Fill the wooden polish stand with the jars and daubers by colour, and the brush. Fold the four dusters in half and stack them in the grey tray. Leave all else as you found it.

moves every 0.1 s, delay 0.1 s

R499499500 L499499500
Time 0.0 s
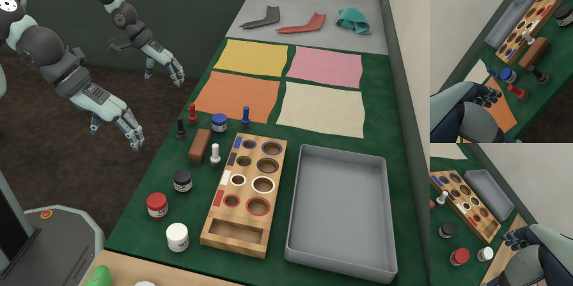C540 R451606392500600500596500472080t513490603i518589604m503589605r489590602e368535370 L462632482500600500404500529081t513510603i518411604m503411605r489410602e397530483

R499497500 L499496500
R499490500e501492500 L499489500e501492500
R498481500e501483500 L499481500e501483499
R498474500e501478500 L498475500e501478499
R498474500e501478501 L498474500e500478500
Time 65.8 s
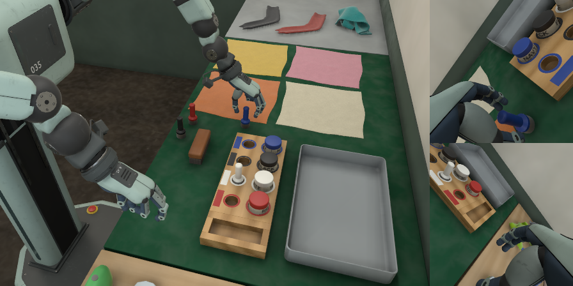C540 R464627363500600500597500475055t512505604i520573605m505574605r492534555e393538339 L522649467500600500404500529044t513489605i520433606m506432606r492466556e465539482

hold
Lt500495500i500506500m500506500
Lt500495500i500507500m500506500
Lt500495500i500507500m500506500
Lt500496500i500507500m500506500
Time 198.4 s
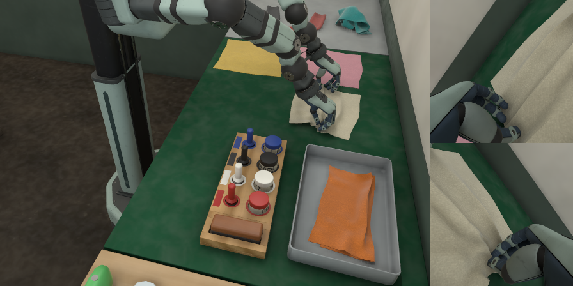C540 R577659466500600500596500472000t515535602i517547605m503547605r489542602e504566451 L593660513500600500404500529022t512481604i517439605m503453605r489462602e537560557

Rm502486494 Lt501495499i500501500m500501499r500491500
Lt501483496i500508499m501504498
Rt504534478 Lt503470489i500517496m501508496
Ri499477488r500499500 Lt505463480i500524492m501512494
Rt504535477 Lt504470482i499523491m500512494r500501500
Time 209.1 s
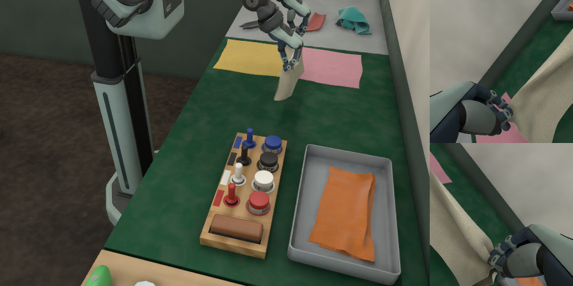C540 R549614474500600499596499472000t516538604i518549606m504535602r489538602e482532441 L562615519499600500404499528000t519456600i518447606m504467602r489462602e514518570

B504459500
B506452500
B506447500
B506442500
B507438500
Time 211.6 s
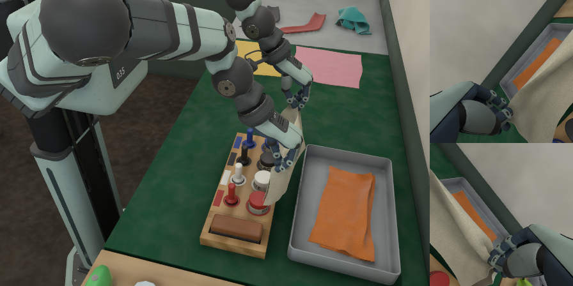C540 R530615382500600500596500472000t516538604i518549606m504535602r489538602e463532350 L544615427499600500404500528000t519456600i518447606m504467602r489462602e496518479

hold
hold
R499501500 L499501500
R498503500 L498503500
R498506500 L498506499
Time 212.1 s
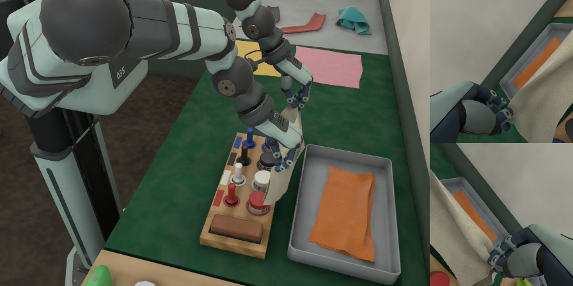C540 R530615382500600500596500472000t516538604i518549606m504535602r489538602e464532350 L544615427499600500404500528000t519456600i518447606m504467602r489462602e496518479

R498508499 L498508499
R497510499 L498510499
R497511498 L497511499
R497513498 L496513498
R497514498 L497514498500500499500
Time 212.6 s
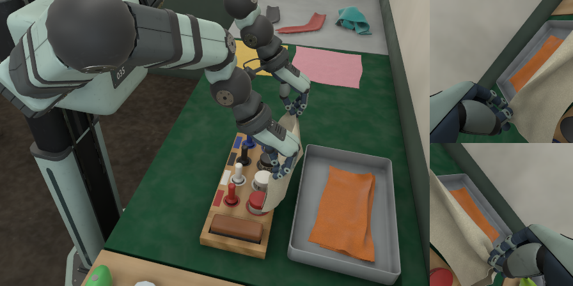C540 R530620381500600500596500472000t516538604i518549606m504535602r489538602e465534349 L543620426499600500404499528000t519456600i518447606m504467602r489462602e498520476

R498515498 L498515498
R501514497500500501500 L500514497
R506512496 L504513497
R509510497 L508511497
R511509497 L511510497500500501500
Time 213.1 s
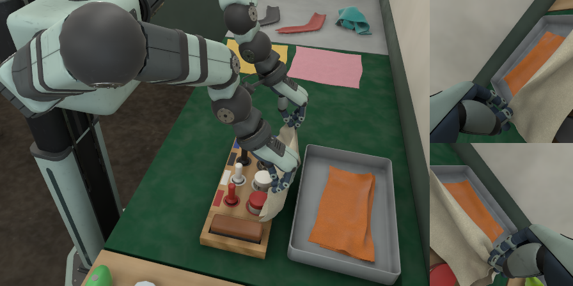C540 R530627379499600500596501472000t516538604i518549606m504535602r489538602e468538348 L543627425500600500404500528000t519456600i518447606m504467602r489462602e502525472

R511508497500500501500 L512509497
R512507497 L512507498
R512507497 L512507497
R512506497500500500500 L513507497500500501500
R513506497 L513506497
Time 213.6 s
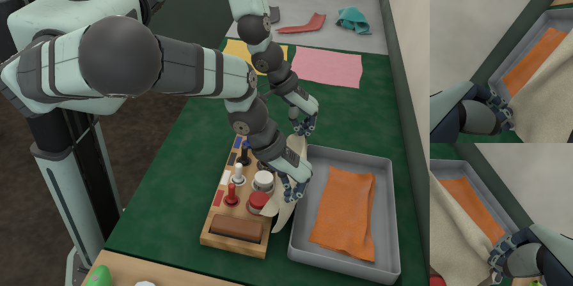C540 R538632377498600500596502472000t516538604i518549606m504535602r489538602e472543349 L551633422499600500404499528000t519456600i518447606m504467602r489462602e507531469

R513506497500500501500 L513506497500500501500
R513506497 L513506497
R513505497 L513505497501500501500
R513505496501500501500 L513505497
R513505496 L513505497500500501500
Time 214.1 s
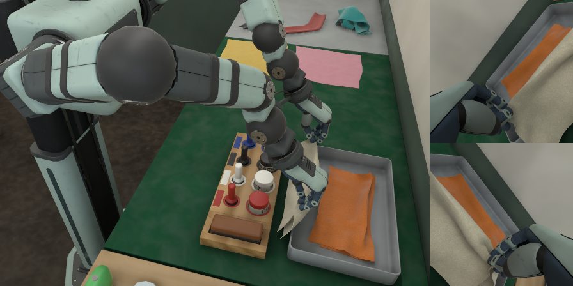C540 R544635375497600500596503472000t516538604i518549606m504535602r489538602e475546351 L558636420497600501404497528000t519456600i518447606m504467602r489462602e509535468

R513505496 L513506497
R513506497500500501500 L513506497500500501500
R512507497e509513505 L513507497
R512508497500500501500e509514505 L513507497500500501500
R512508497500500501500 L512508497
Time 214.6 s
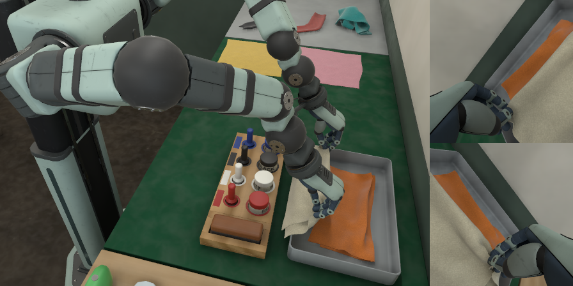C540 R552639373495600501596506472000t516538604i518549606m504535602r489538602e479551353 L565639418495600501404495529000t519456600i518447606m504467602r489462602e512541466

R512507497500500501500 L512507497500500501500
R511508497500500501500 L511508497
R511508497500500501500 L511508497501500501500
R511508497501500501500 L511509497501500502500
R511508497501500502500 L511509497
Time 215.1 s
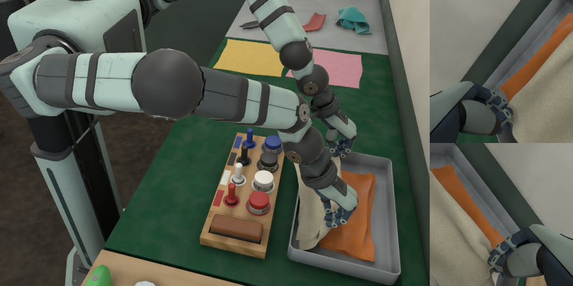C540 R559644371492600502596508472000t516538604i518549606m504535602r489538602e483557357 L572645416492600502405492529000t519456600i518447606m504467602r489462602e515550463

R511508497 L512509498500500501500
R512508498500500501500 L512508498500500501500
R511508497500500501500 L512508497500500502500
R511508497500500501500 L512508497
R512508497500500501500 L511507497500500501500
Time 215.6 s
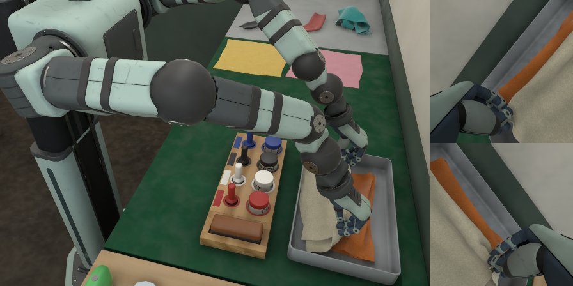C540 R565649369489599503595511472000t516538604i518549606m504535602r489538602e487562361 L578649414489599503405489529000t519456600i518447606m504467602r489462602e516558460

R512507497500500501500 L511506497
R511506497 L511506498500500501500
R509504497 L510505498
R507503498500501500500 L508504498
R505502499 L505502499
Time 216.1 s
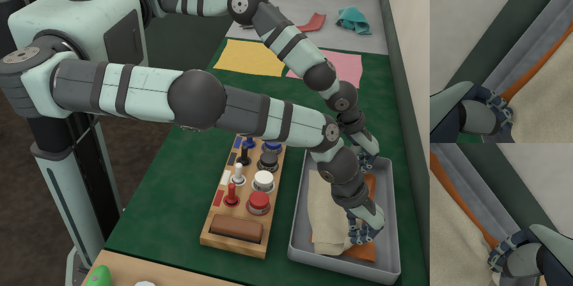C540 R571653367487599503595513472000t516538604i518549606m504535602r489538602e490570368 L585653412487599503405487529000t519456600i518447606m504467602r489462602e517568457

R503502500500500500500 L503501500
L501500500501500500500
R499499500
R498499500500500500500
L498499502
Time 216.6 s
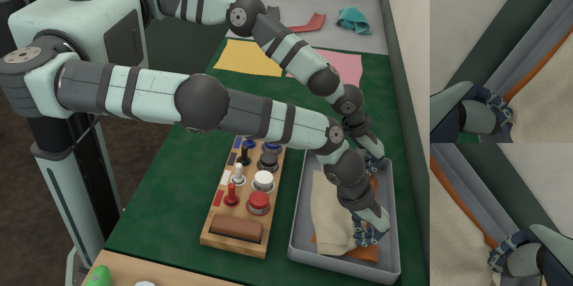C540 R574654366487599504595513472000t516538604i518549606m504535602r489538602e491574371 L587654411487599504405486529000t519456600i518447606m504467602r489462602e516573456

R498499501
R500499500 L500499501
R502499499 L502499501
R502499499 L503500500
R502499500i499485495 L502499500t495496499i499512496
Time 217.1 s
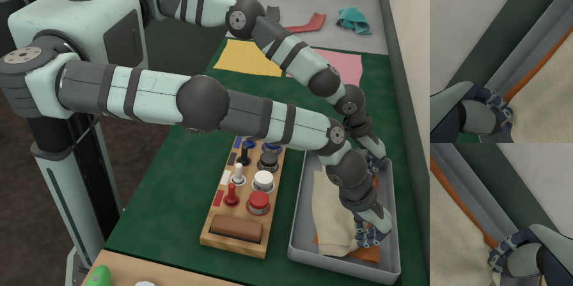C540 R575654366487599504595514472000t516538604i518549606m504535602r489538602e492575372 L588654411487599504405486529000t519456600i518447606m504467602r489462602e516575455

R501499500t498506497i499491497m499507503r500506501 L500499500t495503501i499508497m499494502r500495501
R499499500t497492500i500502499m499514503r499512501 L500499501t494515504i499500499m499483504r499488501
R499499500500500500500t496482501i499511499m499523504r500519500 L500499501t494524504i500495499m499478503r499480500
R500499500t496480501m500522503r500517499 L500498501t495524503i500492499m499475502r500485500
R501498500t497482501i500510499m500519502r501511499 L501499501t497517501i500493500m500484499r501492499
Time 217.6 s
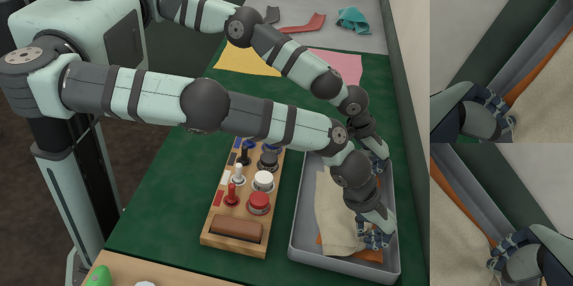C540 R576654366487599504595514472010t514529604i518554606m503550605r489552603e492578375 L590654410487599504405486529011t514471604i517445605m503450606r488448603e515579454

R502498499t499493500i500504499m500507500r501506500 L502499501t499507500i500497500m500493499r501495499
R501498500t500499500i500501500 L501497501t500501501m500499500
R499497500m500499500r500501500 L499496501t500499500r500497500
R497495500m500499500 L497495502
R496494500 L496494502t500499500m500501500e502496502
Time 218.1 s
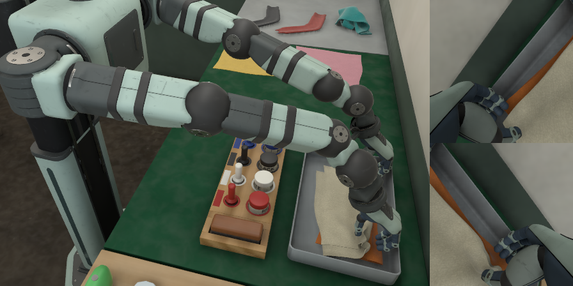C540 R579653365486599504595514472029t513519604i518560606m503560605r490560602e493582379 L592654410487599504405486529029t513481604i517440605m503440605r489440602e514586453

R496492500 L497493502e503492503
R496492501 L496492502e502490501
R496489501 L496488503e502488500
R495486501 L496485503
R493482501 L494482503
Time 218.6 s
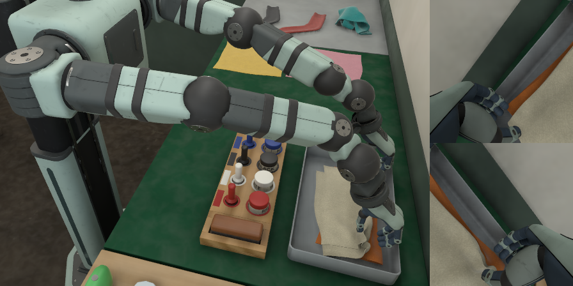C540 R578649365487599504595514472028t513519604i518560606m503560605r489560602e493579378 L592649410487599504405486529028t513481605i517440605m503440605r489440602e515580454

R491481502 L491480504
R486480503499500499500 L487479506499499498500
R481481505499500497500e489473472 L482480507499499497500
R477481506499500495500e485475467 L478482507499500496500
R475484507499500495500 L475485507499501496500
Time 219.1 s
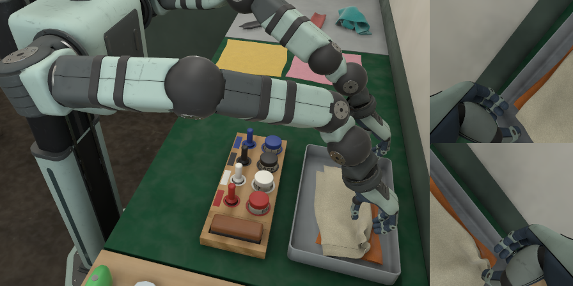C540 R573640367490599503595510472028t513519604i518560606m503560605r489560602e490564368 L586640412490599503405490528028t513481605i517440605m503440605r489440602e515560457

R476486507499500496500 L475486507498500495500
R477487508499500496500 L476487507498500496500
R479488507499500496500 L479488507499500497500
R482490507499500497500 L482489506499500497500
R485491505499500497500 L485491505499500497500
